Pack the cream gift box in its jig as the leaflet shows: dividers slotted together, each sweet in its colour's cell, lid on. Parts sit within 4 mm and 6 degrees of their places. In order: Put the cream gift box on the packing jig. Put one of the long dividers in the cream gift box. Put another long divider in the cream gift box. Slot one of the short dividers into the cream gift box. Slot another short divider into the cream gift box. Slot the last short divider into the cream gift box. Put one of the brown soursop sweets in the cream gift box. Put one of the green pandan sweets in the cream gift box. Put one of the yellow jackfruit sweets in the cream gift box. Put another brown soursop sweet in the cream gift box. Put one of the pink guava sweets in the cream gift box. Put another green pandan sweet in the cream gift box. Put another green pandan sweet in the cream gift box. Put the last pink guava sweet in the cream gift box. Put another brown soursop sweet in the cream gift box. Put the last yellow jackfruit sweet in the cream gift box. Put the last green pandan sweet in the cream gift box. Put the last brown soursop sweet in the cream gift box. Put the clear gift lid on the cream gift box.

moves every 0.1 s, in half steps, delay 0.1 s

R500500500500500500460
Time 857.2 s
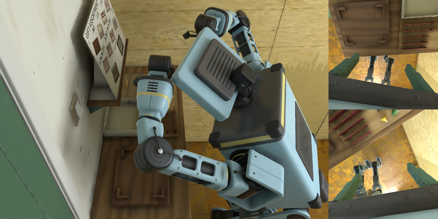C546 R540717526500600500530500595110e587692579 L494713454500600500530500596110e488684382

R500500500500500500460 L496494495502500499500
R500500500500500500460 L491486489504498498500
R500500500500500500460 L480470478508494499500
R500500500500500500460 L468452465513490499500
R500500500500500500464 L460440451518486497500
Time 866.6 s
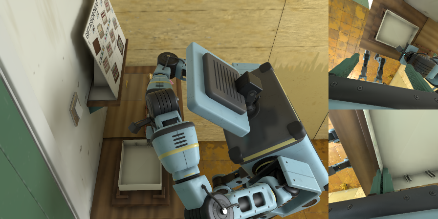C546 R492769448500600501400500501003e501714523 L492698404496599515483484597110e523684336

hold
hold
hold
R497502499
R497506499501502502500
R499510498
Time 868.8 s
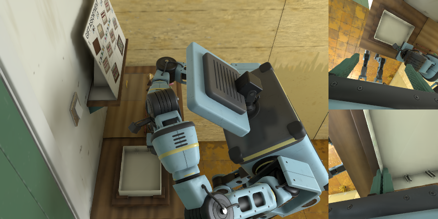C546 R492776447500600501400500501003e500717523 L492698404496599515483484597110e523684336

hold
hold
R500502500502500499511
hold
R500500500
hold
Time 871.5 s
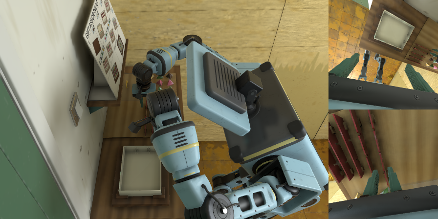C546 R474774520501600501400501501023e533719568 L492698404496599515483484597110e523684336

hold
R499500498
R500504500500498500500
hold
hold
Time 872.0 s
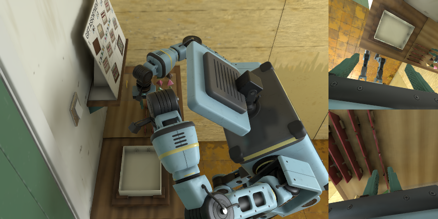C546 R474775520501600501400501500023e533719568 L492698404496599515483484597110e524683336

R500508500
R500520500500502500497
R500534500
R502542499
R501536497
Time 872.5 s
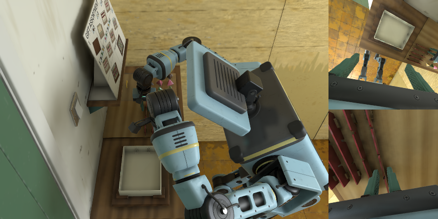C546 R474782520501600501400501501020e533721568 L492698404496599515483484597110e524683336

R500524500
R498510501498500501500
R500502500
hold
R500500500500500500480
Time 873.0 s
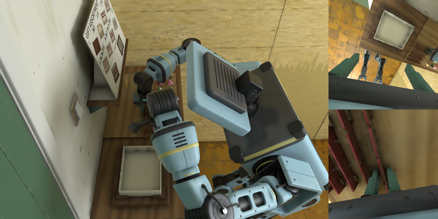C546 R474785520501600500400501501020e533723568 L493698404496599515483484597110e524683336

hold
hold
hold
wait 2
R500490500
R500474500
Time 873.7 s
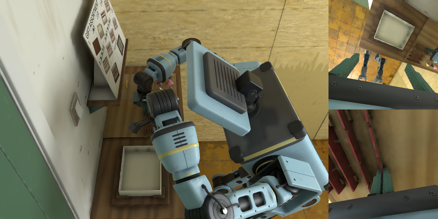C546 R474784520501600500400501501002e533722568 L492698404496599515483484597110e524683336

R500446500
R502426495
R507420469e485468489
R510430440e471466477
R513458410
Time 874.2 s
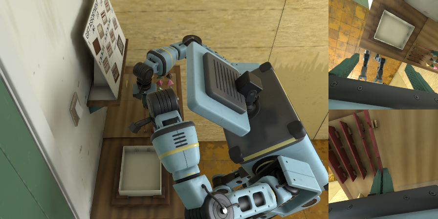C546 R475766514501600500400501501002e530716566 L493698404496599515483484597110e523684336

R513484391
R510500383
R505496381e434488430
R497496384500500500500e435486421
R491496385e438490413
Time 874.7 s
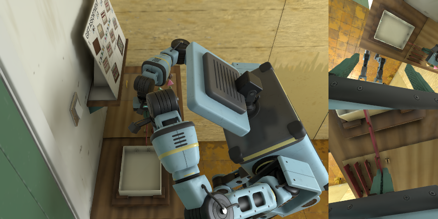C546 R476764483501600501400501501002e514713549 L492698404496599515483484597110e523684336

R482496384e441494405
R473496383e447494398
R469500387e454496394
R463496390e465492393
R464500398e472496397
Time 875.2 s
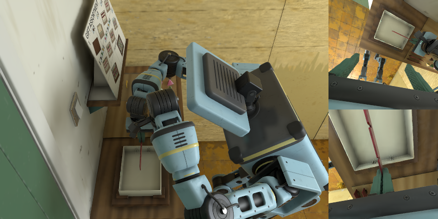C546 R469763452501600501400501501002e500711521 L492698404496599515483484597110e523683336

R466506412
R478518446
R486518476
R495516493
hold
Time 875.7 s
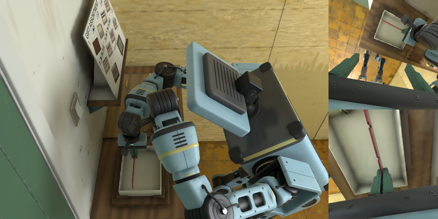C546 R464766439501600500400501501002e498713507 L493698404496599515483484597110e524684336

hold
hold
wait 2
R501502502
R501504502
R499506503
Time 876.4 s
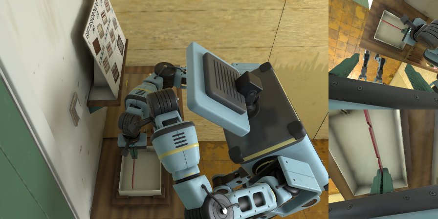C546 R464767439500600500400500501002e498714508 L492698404496599515483484597110e523684336

R498506501
R500508500
R502508499
R500510500
R500510500
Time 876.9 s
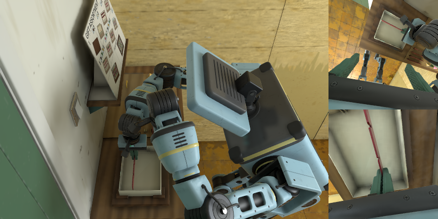C546 R464769439500600500400500501002e498715508 L492698404496599515483484597110e523684336

R500510500
R500510500
R500510500
R500510500
R499510498
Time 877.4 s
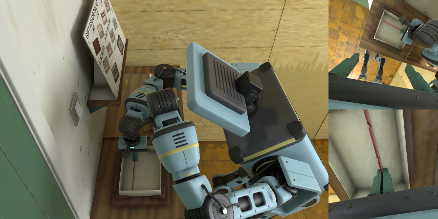C546 R464772439500600500400500501002e497716508 L492698404496599515483484597110e524684336

R499510498
R500510500
R501510502
R500510500
R500510500
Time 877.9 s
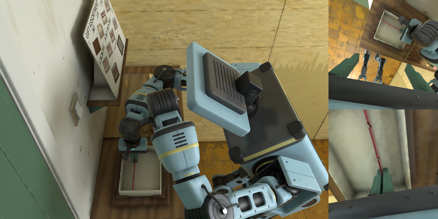C546 R464774439501600500400501501002e497718508 L492698404496599515483484597110e523684336

R500510500
R500510500
R500510500
R500510500
R500510500
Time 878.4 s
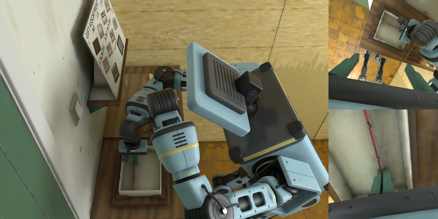C546 R464777439500600500400500501002e497719508 L492698404496599515483484597110e523684336

R500510500
R500508500500500500512
hold
hold
hold
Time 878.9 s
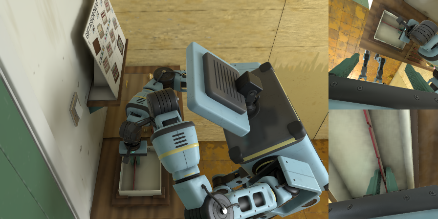C546 R464779439500600500400500501014e497720508 L492698404496599515483484597110e523684336

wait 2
R500490500e501488502
R500474500e502482504
R500450500e503470501
R502432506
R513428531
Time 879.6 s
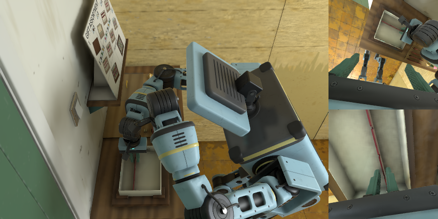C546 R464769439500600500400500501014e498714508 L493698404496599515483484597110e524683336

R524440564500500500503
R532466593
R537496610e531500611
R537512617e543504614
R536512617499500498503e550508611
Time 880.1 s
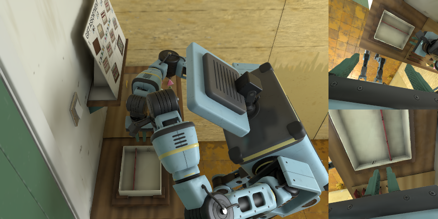C546 R473762464500600500400500501017e504712533 L492698404496599515483484597110e523684336

R531508617e559506606
R530516620
R524508620
R522510621502500499503
R517510621
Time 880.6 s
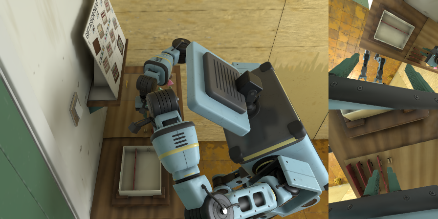C546 R480764496500600500400500501023e523715560 L492698404496599515483484597110e524684336

R513514616e576508564
R510528602
R506538582
R503542549
R501536517
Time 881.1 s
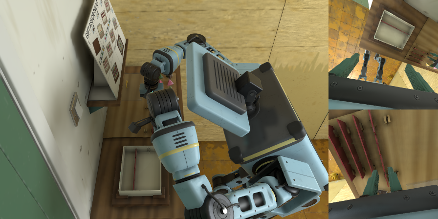C546 R483772520500600500400500501023e539719572 L493698404496599515483484597110e523684336

R500520500
hold
hold
hold
R500510500
R500522500500498500497
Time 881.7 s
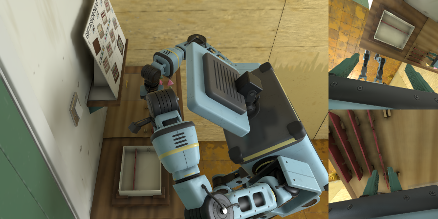C546 R483776520500600500400500501023e539720572 L493698404496599515483484597110e523684336

R500536500
R500540500
R500536500
R500524500
hold
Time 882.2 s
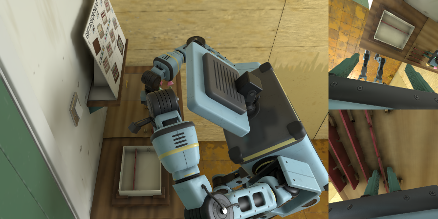C546 R483784520501600500400501500020e538723572 L492698404496599515483484597110e523684336

R500502500
hold
R500500500499500498480
hold
hold
hold
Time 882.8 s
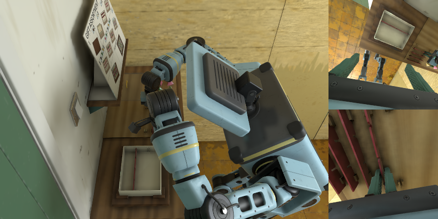C546 R483785520501600500400501500003e538723572 L492698404496599515483484597110e523684336

R500500500
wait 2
R500488500
R500474500
R500448500e500478500
R500426494
